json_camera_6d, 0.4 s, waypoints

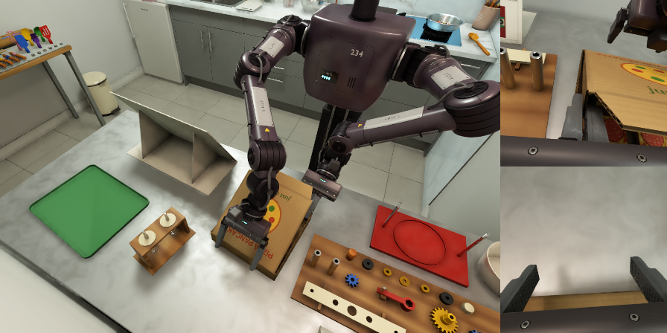R -38 235 700, -33 91 24, -84 -40 36, 103. L 163 139 761, -50 85 -18, -85 -44 28, 2. Base. Camera 750, 0 -68 -73
{"right": {"position": [-0.038, 0.235, 0.700], "rotation": [-0.430, 0.084, -0.899, -0.840, -0.403, 0.364], "gripper": 0.103}, "left": {"position": [0.163, 0.139, 0.761], "rotation": [-0.157, -0.292, -0.944, -0.852, -0.444, 0.279], "gripper": 0.002}, "base": [0.000, 0.000, 0.000]}

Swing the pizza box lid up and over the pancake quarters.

{"right": {"position": [-0.037, 0.247, 0.724], "rotation": [-0.439, 0.077, -0.895, -0.832, -0.411, 0.372], "gripper": 0.103}, "left": {"position": [0.164, 0.139, 0.761], "rotation": [-0.154, -0.287, -0.945, -0.851, -0.448, 0.274], "gripper": 0.020}, "base": [0.000, 0.000, 0.000]}
